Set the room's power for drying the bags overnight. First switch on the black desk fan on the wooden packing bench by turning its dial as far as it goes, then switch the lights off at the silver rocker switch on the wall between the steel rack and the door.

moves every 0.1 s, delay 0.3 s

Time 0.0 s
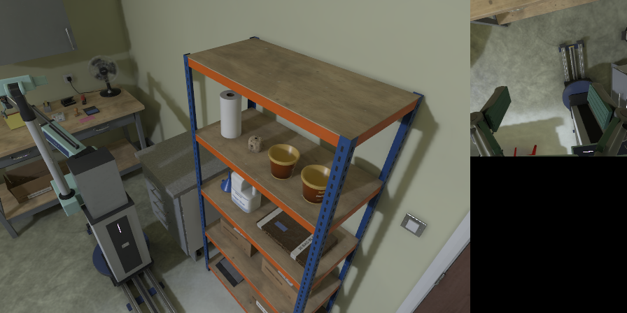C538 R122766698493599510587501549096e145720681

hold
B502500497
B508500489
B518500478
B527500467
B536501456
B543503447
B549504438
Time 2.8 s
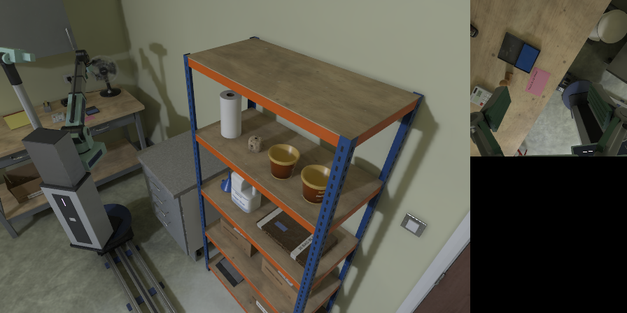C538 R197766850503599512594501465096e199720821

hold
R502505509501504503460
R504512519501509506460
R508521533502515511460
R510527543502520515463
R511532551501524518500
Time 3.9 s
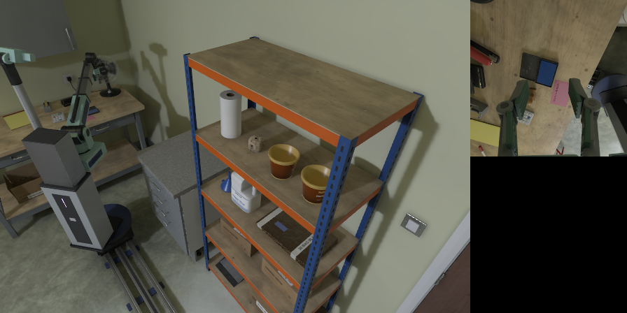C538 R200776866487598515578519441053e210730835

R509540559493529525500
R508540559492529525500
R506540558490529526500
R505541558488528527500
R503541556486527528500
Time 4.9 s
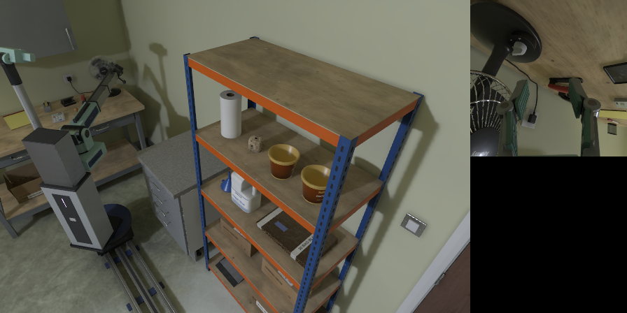C538 R206808913441577524493524403053e238767875

R497513513493507509500
R498506507
R499502502499501502500
hold
R500501500
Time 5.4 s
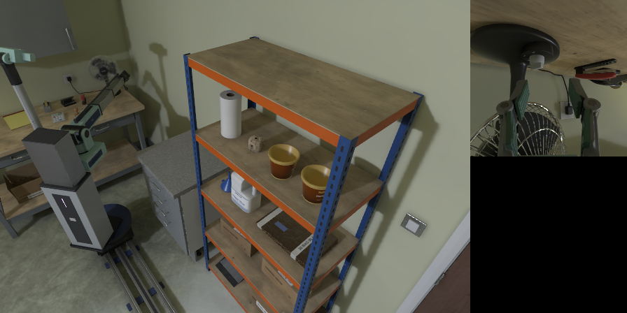C538 R205819925428564526467501405053e244783886

hold
hold
R495504506500497500500
R490508512500495500500
R481515521500491500500
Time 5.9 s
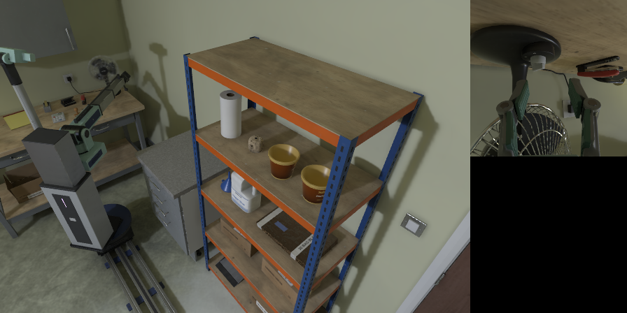C538 R205819926427563526467500406053e244784887

R475520525500489500500
R471523525500489500500
R471524521500491500500
R473522516
R476520510500497500500
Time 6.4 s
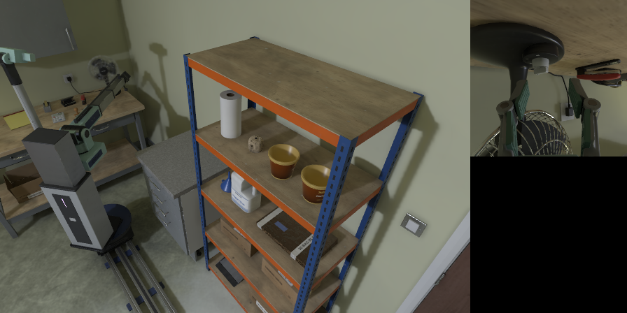C538 R200823931425563520474500403053e241788895

R481515506
R487511503
R492506502
hold
hold
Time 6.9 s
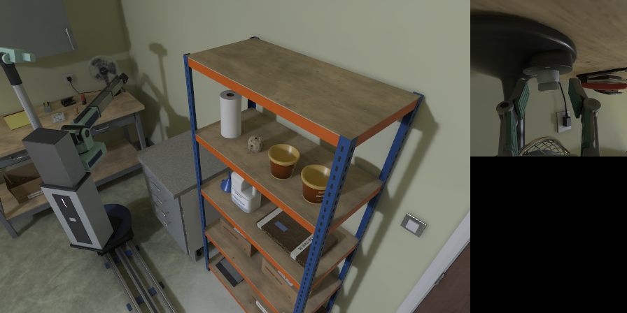C538 R190832938423563513482499402053e232795905

R499501500500500500473
hold
hold
hold
hold
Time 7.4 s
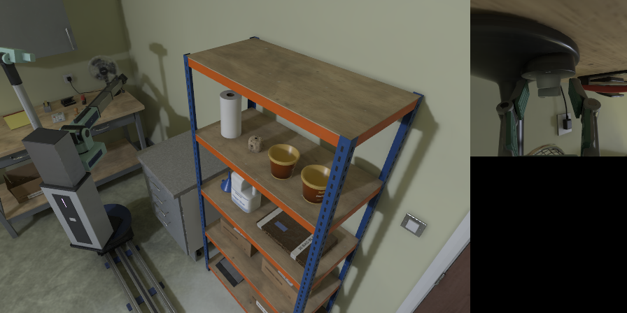C538 R188833938423563514482500402053e230797905

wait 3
R500500500500506500500
R500500500500512500500
R500500500500518500500
R500500499500522500500
R500500499500524500500
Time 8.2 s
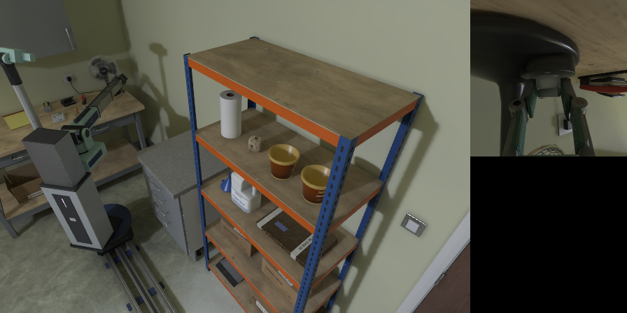C538 R187833938424563515480499402031e230797905

R500500499500525500500
R500500499500525500500
R499500500500525500500
R499500500500525500500
R499500500501525500500
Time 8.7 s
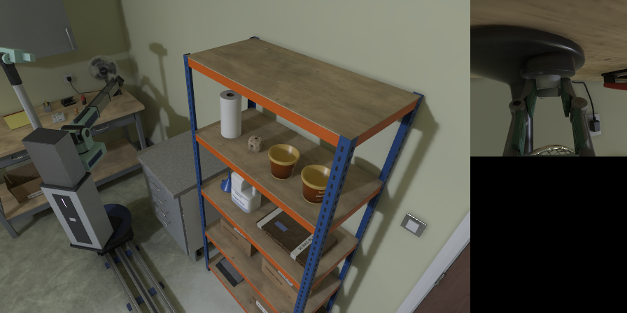C538 R187833938432563538451499413031e226797893

R499500500501525500500
R499500500501525500500
R499501500500525500500
R499501500500525500500
R499501500500525500500
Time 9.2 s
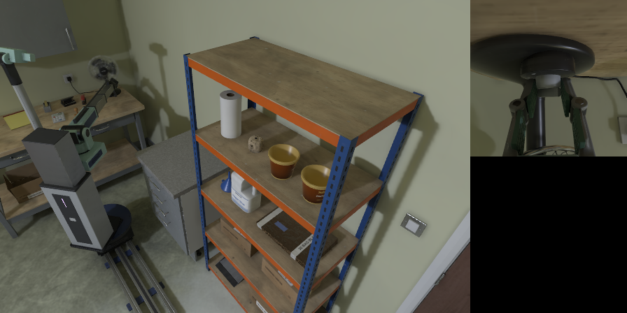C538 R187833937450563559423500436031e218797880

R499501500500525500500
R499501500500525500500
R499501500500525500500
R499501500500525500500
R499501500500525500500
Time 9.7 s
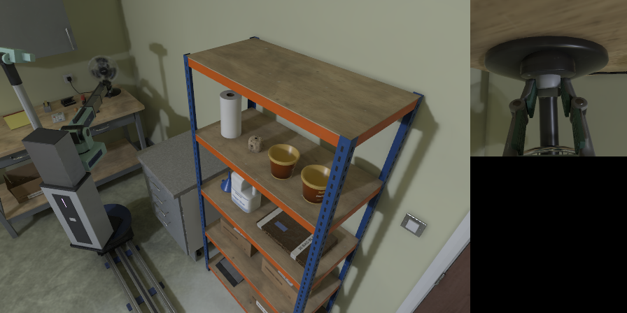C538 R187833937474563573406500467031e205797872

R499501500500525500500
R500501501500525500500
R500501501500525500500
R500501501500525500500
R500501501500526500500
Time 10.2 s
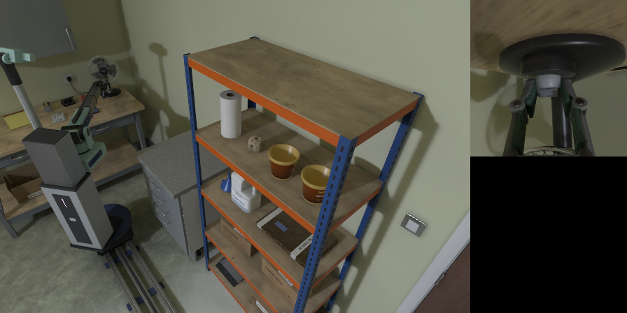C538 R186833937501563578400500501031e192797868

R500501501500526500500
R500501501500526500500
R500501501500525501500
R500500501500525501500
R500500501499524500500
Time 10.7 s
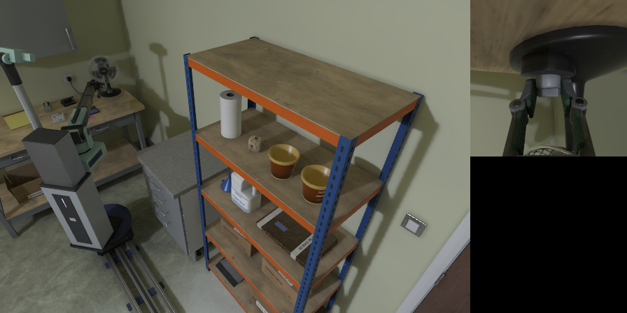C538 R186833937528563573407500536031e177797871

R500501501499521500500
R500501501499517500500
R500501500500511500500
hold
hold
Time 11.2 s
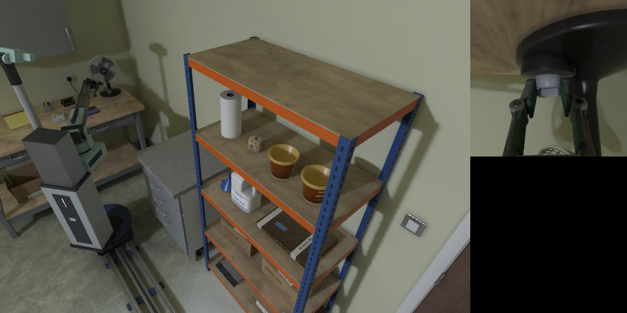C538 R186833938550563559423500564031e165797879

hold
hold
R500501500500501500522
hold
hold
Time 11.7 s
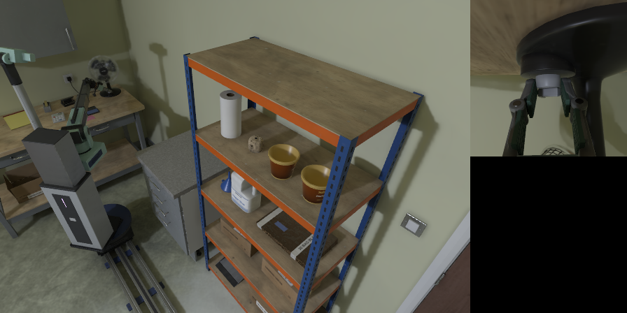C538 R186833938554563556428500569031e162797882

hold
hold
R497495496
R491489490499499500500
R484479479499498501500
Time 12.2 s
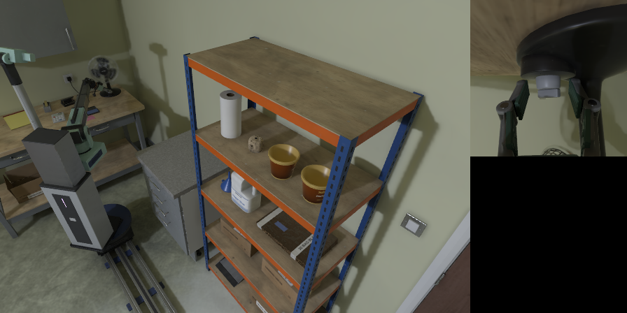C538 R186834938554563556428500570053e162797882

R478471467498497501500
R477464456498495501500
R478461447497493501500
R484462442496490501500
R490463439495489502500
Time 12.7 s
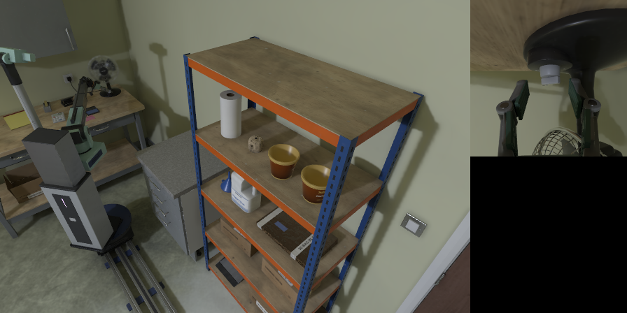C538 R181827931553564556427500568053e159792877

R495465436494487502500
R500465435493487502500
R505466434493486502500
R508467435493487502500
R511467435494487502500
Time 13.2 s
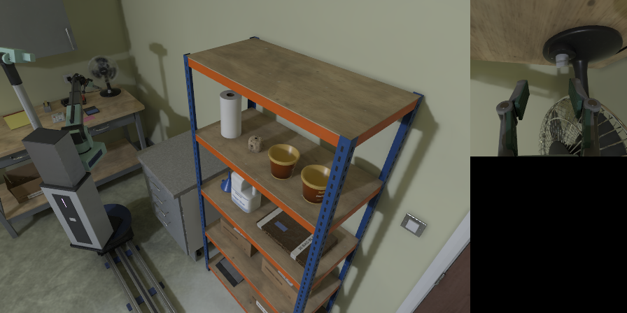C538 R175812907543568559418502557053e159777853

R513468435494487502500
R515468435494487502500
R516468435494487502500
R517468436494487502500
R518468436494487502500
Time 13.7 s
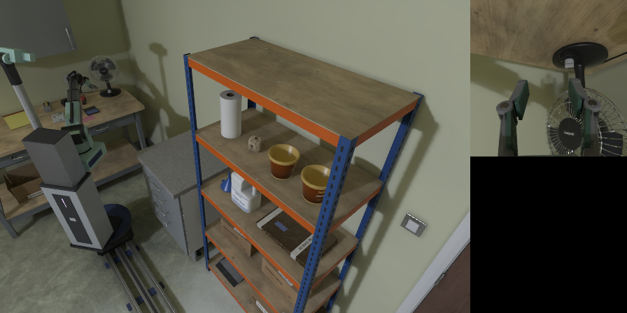C538 R179799881530575559409504541053e169762827

R519468437494488502500
R519468437494488502500
R520468437494488501500
R521468437494488501500
R521468437495489501500
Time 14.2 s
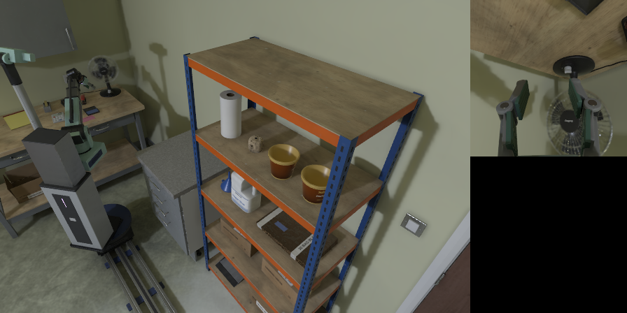C538 R186785855517580557403504523053e182749802

R522467437495489502500
R522467437495489502500
R523467438494489502500
R523467439495490501500
R523467440495490501500
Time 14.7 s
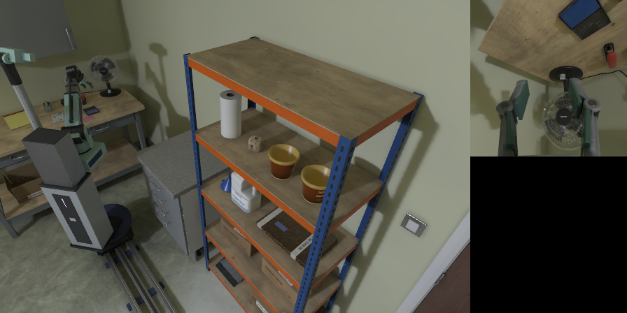C538 R194772829506584554400503507053e195737780

R521469444495491501500
R519473450495492501500
R516478459496494501500
R513482467497495501500
R509487477
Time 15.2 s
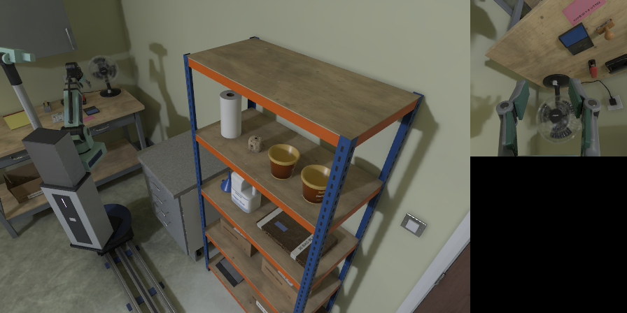C538 R203759805497588548400501492053e207726760

hold
R502497496499499500500
hold
hold
hold
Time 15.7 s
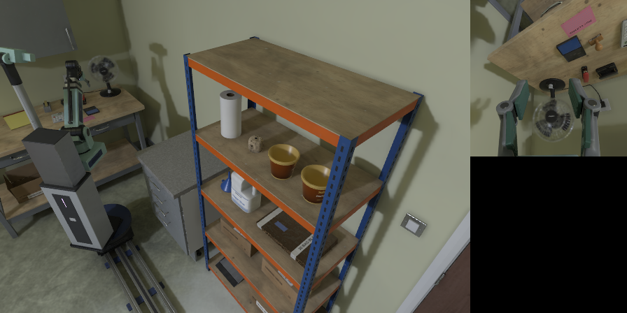C538 R207753794493589545401500486053e213720751

hold
hold
hold
B498498500
B496495500
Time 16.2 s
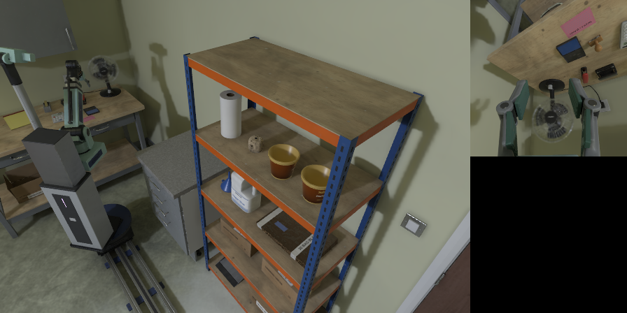C538 R207753794493589545401500486053e213720751

B492491500
B489487499
B486483499
B483480499
B480477499
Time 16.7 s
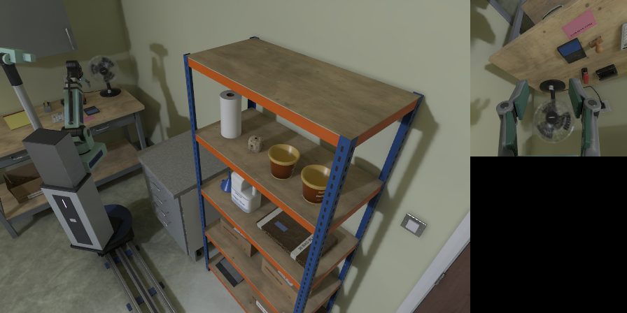C538 R209753792493589545401500486053e214720749

B478473498
B475469498
B471466498
B469463498
B467460498
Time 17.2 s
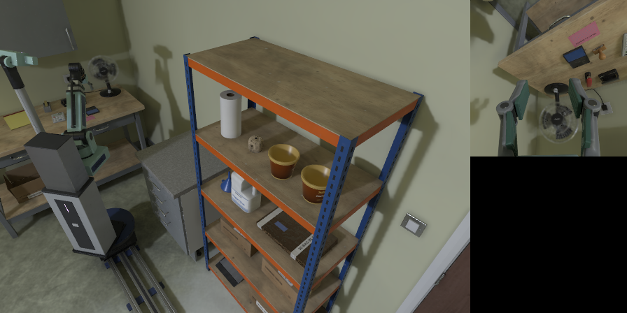C538 R219753780494589545401500486053e224720738

B465457497
B462454497
B460452497
B459449497
B458447497
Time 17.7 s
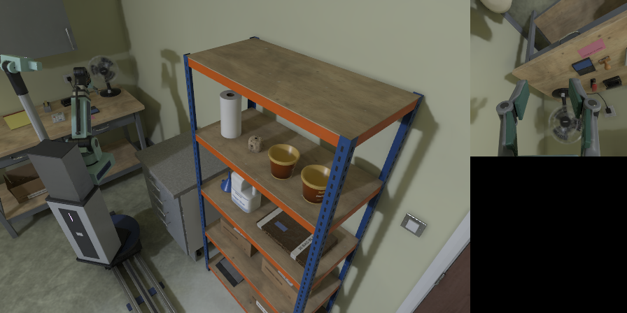C538 R237753760494589545401500487053e241720719

B456445497
B454444497
B453442497
B453440497
B452439497
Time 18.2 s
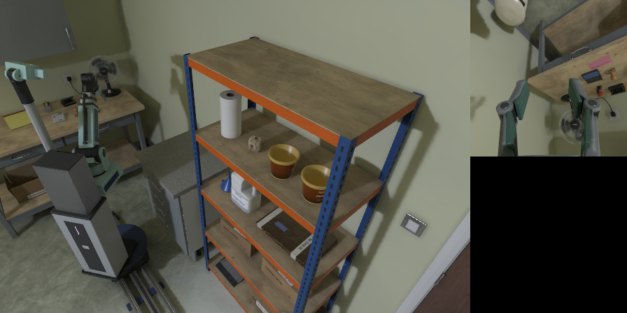C538 R260753733494589545401500488053e263720693

B451439496
B451438496
B451437496
B451437497
B452437497
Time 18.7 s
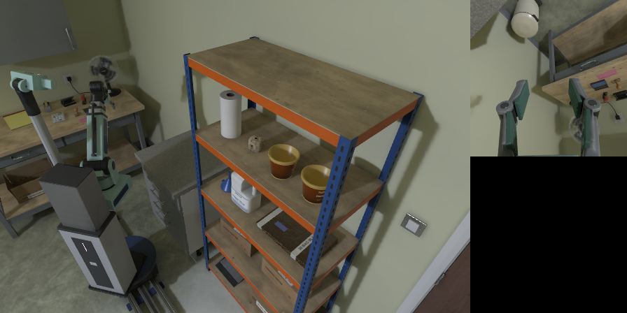C538 R287753702495589545401500489053e289720662

B453438497
B453439496
B453439496
B454440497
B456441497
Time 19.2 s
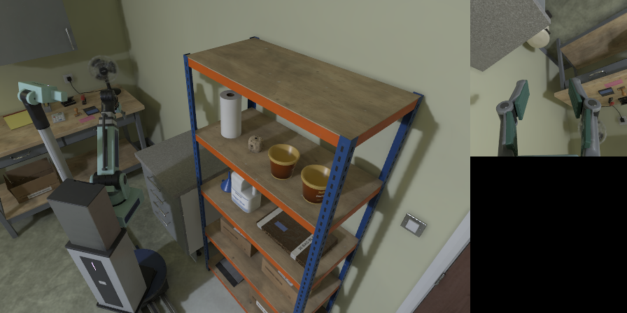C538 R314753671495589545400500491053e316720630

B458443497
B459445497
B460447497
B462449497
B465451497
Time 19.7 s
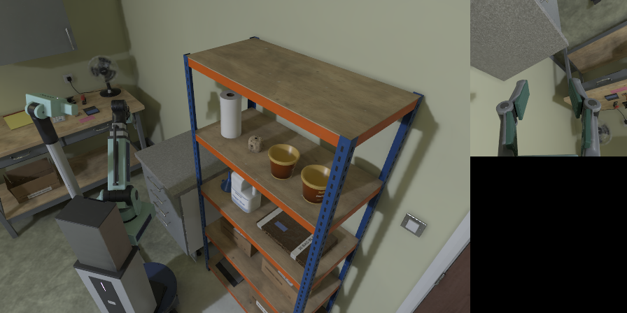C538 R340753641496589545400500492053e341720601

B467454497
B469458498
B471461498
B473463498
B476466498
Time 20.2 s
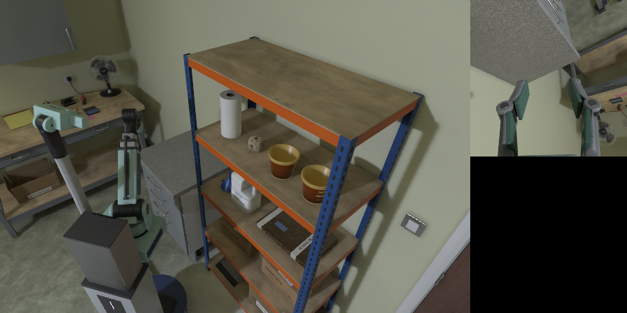C538 R361753617496589545400500493053e362720576

B479470498
B481474499
B484478499
B487481499
B489485499
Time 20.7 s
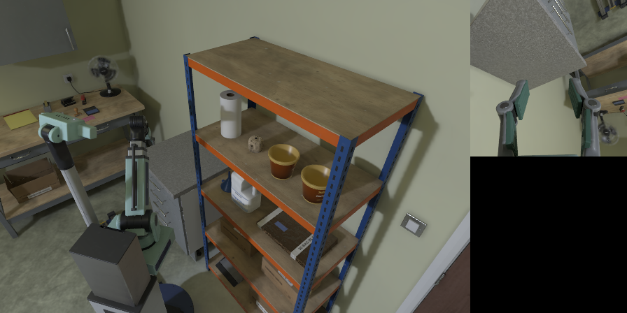C538 R376753600497589545400500494053e377720558

B492489499
B495493500
hold
B498498500
B497495499
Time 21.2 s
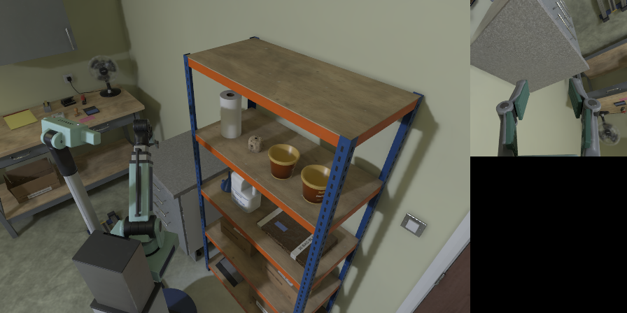C538 R382753592497589545400500494053e385720549

B494490499
B490486499
B487482499
B484478499
B482474499
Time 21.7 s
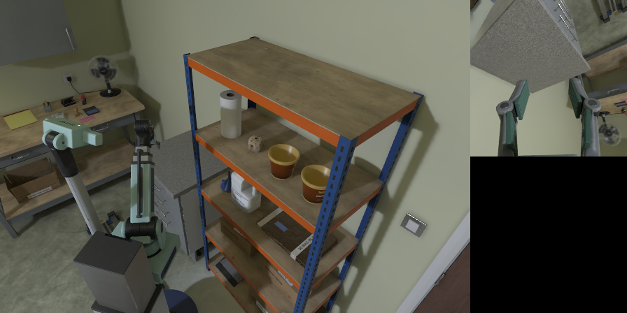C538 R385753590497589545400500494053e387720547

B479471498
B477468498
B475464498
B473460498
B470457497
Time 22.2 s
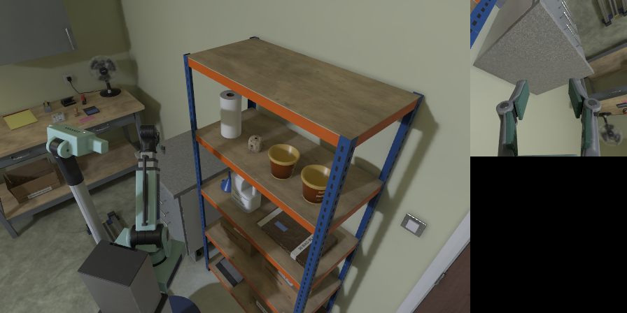C538 R395753578497589545400500495053e396720536

B468454497
B466451497
B464448497
B463446497
B462444497
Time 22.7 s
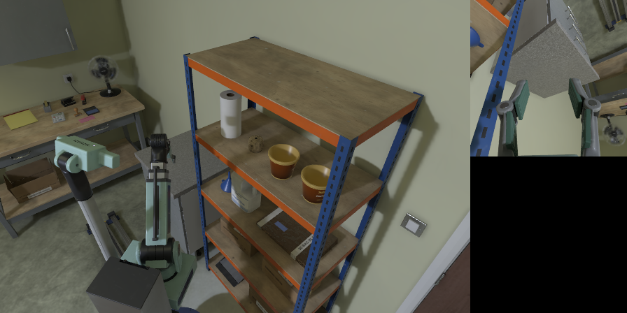C538 R413753557498589545400500495053e413720516

B460442497
B459439497
B458437496
B457437496
B457436496
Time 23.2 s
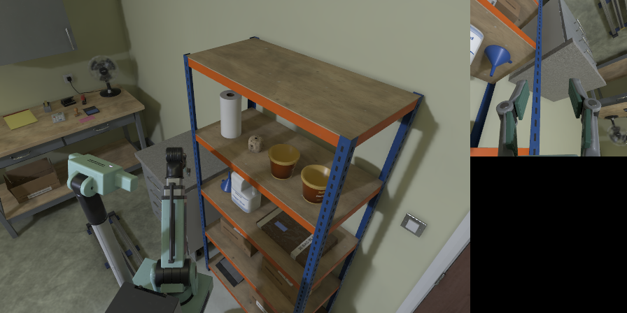C538 R436753530498589545400500497053e435720490

B457434496
B457434496
B457434496
B457434497
B457433497
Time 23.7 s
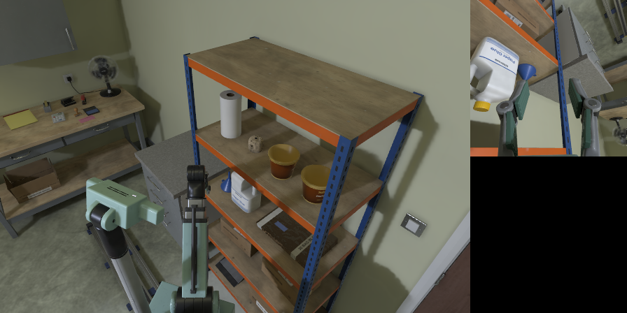C538 R464753500499589545400500498053e462720459

B458433496
B458435496
B459436496
B460437497
B461438496
